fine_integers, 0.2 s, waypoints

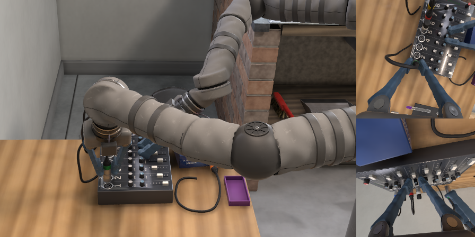R 630 -11 883, 64 12 -76, -19 98 0, 17. L 699 125 918, 10 -32 -94, -96 -29 0, 17. Camera 457 1151 1727, 7 -84 -54, -99 -10 4
62999,-1125,88338,-2323,24278,814,1713,69907,12525,91781,23387,-17284,4068,1694

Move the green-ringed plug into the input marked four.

63004,-1128,87442,-2306,24351,798,1743,70857,7918,92182,23383,-17287,4047,9
